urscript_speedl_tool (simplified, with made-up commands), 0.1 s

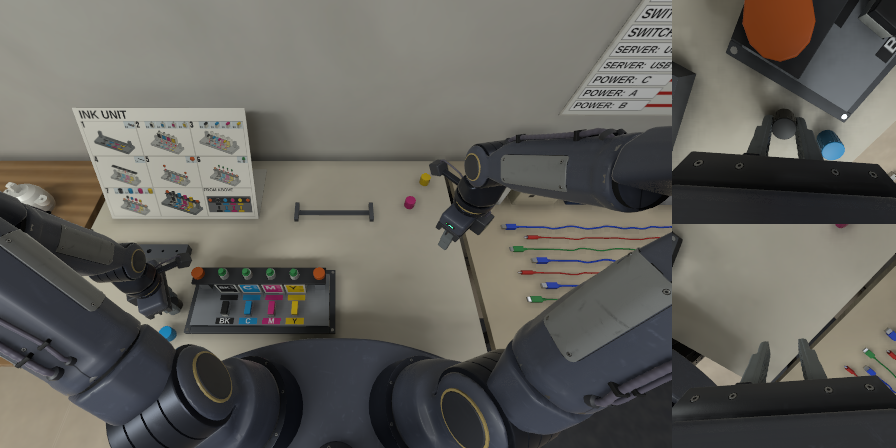R 246 573 334, 0 100 0, 73 0 69, 35. L -390 723 239, 0 100 0, 43 0 -90, 28. Base. Head 0 57. Camera 1546, 0 84 54, 100 0 0

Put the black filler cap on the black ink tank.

right: speedl(in_tool([0.000, 0.000, 0.000, 0.00, 0.00, 0.00]), a=5)
right: rq_move(173)
left: speedl(in_tool([0.001, -0.010, -0.059, 0.00, 0.00, 0.00]), a=5)
left: rq_move(255)
set_base([0.000, 0.000, 0.00])
set_head([0.00, 0.00])
